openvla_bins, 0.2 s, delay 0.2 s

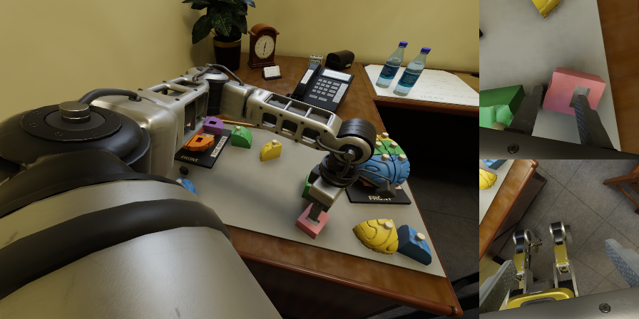R 307 136 45, 0 71 71, 58 57 -58, 110. L 191 118 487, 0 71 70, -70 50 -51, 41. Base. Head 54 45. Camera 1231, 0 -71 -71

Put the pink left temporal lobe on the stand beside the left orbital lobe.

128 128 128 128 128 128 255 128 128 129 128 128 128 95 128 128 128 128 128
